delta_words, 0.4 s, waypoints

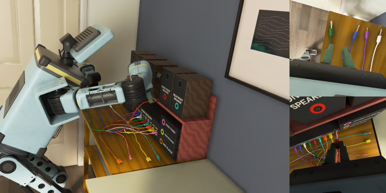R 80 508 1402, 35 93 11, 29 0 -96, 11. L -321 689 1776, -14 93 34, 92 -1 40, 25. Base. Camera 1537, 3 33 94, 100 -9 0

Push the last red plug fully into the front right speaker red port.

R right 35 up 17 away 28 ccw 7 close 11 L left 43 down 26 away 31 ccw 10 B500500500
